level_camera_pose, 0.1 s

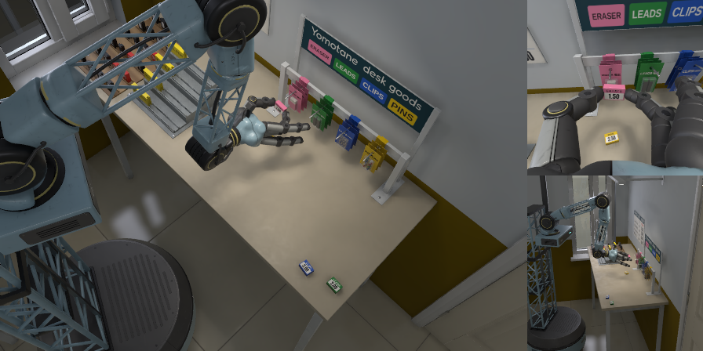R 83 1072 848, 70 22 68, 68 9 -73, 34, tips 0 -32 176, 30 105 171, 0 26 178, -30 106 171. Base. Camera 2087, 3 86 50, 100 -4 0
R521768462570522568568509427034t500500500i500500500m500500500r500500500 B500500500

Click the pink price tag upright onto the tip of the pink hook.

R521768464570517570570502429020t500504499m500494499
